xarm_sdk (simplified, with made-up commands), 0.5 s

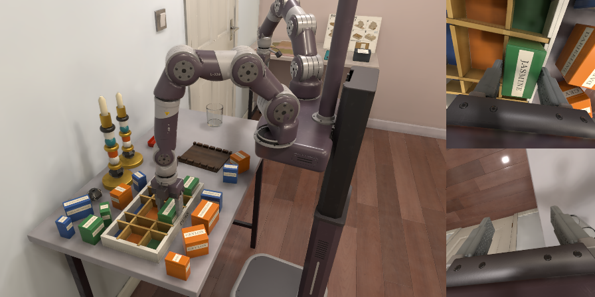R 353 -546 239, 0 0 -100, 0 100 0, 94. L 343 380 69, 0 0 -100, -100 -10 0, 59. Base. Camera -157 1041 813, 36 -77 -53, -91 -42 1
right.set_servo_cartesian([353.5, -545.5, 239.0, 179.9, -0.1, -180.0])
right.set_gripper_position(850)
left.set_servo_cartesian([342.8, 379.5, 69.3, 179.9, 0.0, -84.5])
left.set_gripper_position(529)
base.move(0.0, 0.0, 0.0)

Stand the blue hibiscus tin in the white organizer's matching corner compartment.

right.set_servo_cartesian([353.3, -545.2, 239.2, 179.9, -0.1, -180.0])
left.set_servo_cartesian([330.1, 360.0, 107.4, 180.0, 0.1, -84.0])
left.set_gripper_position(783)
base.move(0.1, -0.1, 0.0)
